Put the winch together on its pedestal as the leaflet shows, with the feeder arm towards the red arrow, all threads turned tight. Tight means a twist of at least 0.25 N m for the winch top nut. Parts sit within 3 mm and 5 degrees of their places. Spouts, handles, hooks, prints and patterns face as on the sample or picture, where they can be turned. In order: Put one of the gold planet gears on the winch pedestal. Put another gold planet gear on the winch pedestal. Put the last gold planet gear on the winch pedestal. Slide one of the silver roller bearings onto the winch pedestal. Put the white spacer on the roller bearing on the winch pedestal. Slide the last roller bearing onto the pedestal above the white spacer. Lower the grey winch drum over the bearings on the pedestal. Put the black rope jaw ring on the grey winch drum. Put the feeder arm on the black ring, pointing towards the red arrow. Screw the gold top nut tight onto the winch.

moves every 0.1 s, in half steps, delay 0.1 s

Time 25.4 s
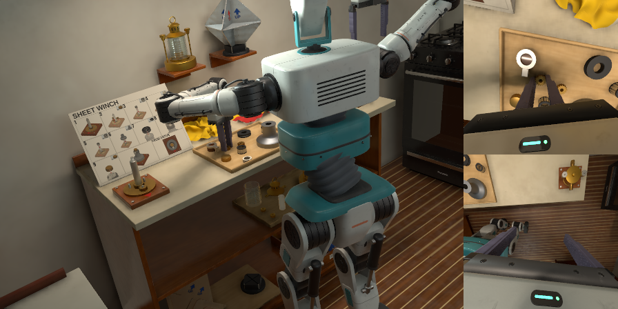C526 R624609695500600500591500541128e674568646 L475695672500600500558500581028e437622607

L496446496
L481428485500504500500
L466424475500512500500
L451438461500522500500
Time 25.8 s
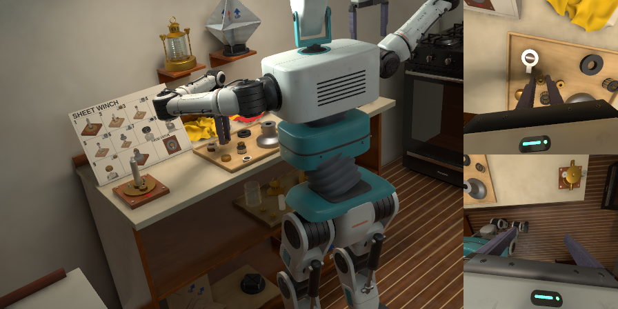C526 R624609695500600500591500541128e674568646 L472683670500600500560500580028e434617603

L444456455497532500500
L438470452497536500500
L435480449500538500500e478484435
L432488447500538500500e481488429
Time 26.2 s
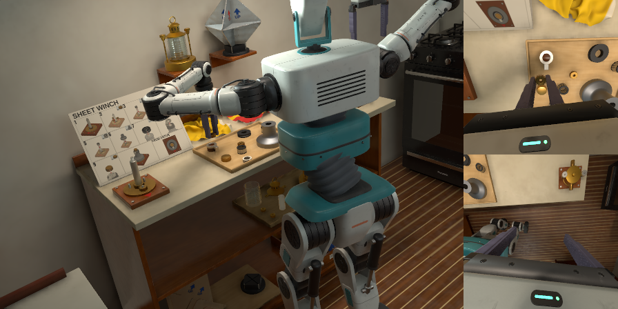C526 R624609695500600500591500541128e674569646 L459674660500600500578500563028e429613589

L434492445500536500500e485490430
L432494447499536501500
L434494448499538501500
L434492448499538501500
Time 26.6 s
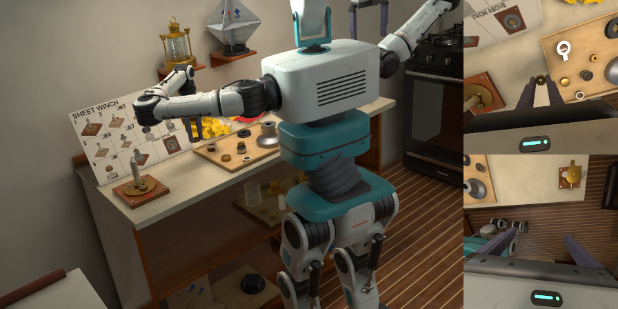C526 R624609695500600500591500541128e674568646 L444672649500600500592500539028e426611574

L432494447500538500500
L431494448500538500500
L434494448500536500500
L434492448499536501500
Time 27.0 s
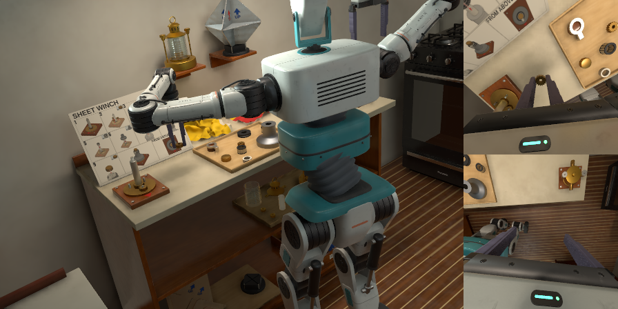C526 R624609694500600500591500541128e674568646 L429671637500600500599500511028e427611561

L432492447499538501500
L432494447499538501500
L434494448500538500500
L434496448500538500500
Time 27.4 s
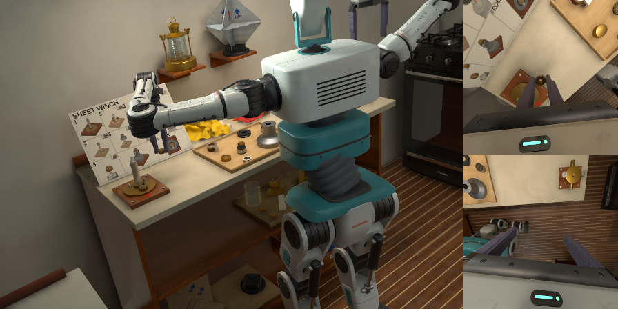C526 R624609694500600500591500541128e674568646 L415670625500600500599500483028e428610551

L435504449500536503500
L444522457500526503500
L459534468500516500500
L478528483
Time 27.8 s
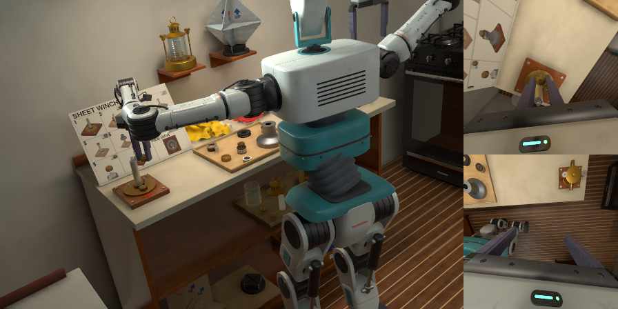C526 R624609694500600500591500541128e674568646 L403671616500600500593500463028e430609546

L493516496
hold
hold
hold
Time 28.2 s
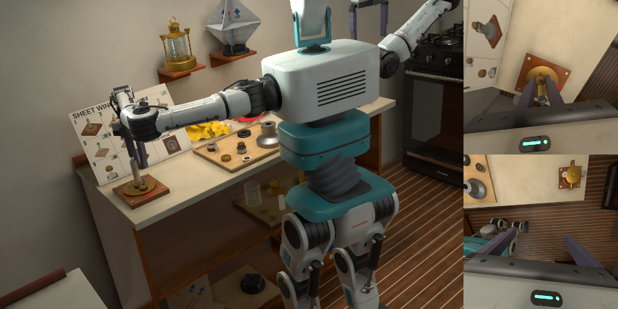C526 R624609695500600500591500541128e674568646 L400675614500600500592500460028e430610545

L500522500
L500544500
L500550500
L500542500
